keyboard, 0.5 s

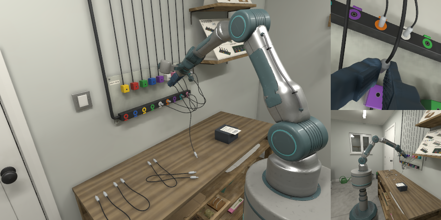R 5 288 1216, -55 67 49, -67 0 -75, 8. Base. Camera 716, -3 35 94, 100 9 0

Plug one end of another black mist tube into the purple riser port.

> a29 r28 w9 k1 q1 l1 x8
